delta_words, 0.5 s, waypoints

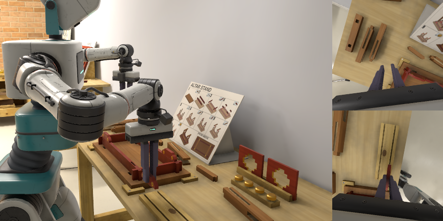R -44 408 904, 0 100 0, -89 1 -45, 11. L -187 336 1565, 0 100 0, 85 0 -52, 25. Base. Camera 494, 0 22 97, 100 -1 0

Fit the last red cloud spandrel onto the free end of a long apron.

R left 45 up 30 away 118 tipaway 0 close 11 L right 0 B500500500
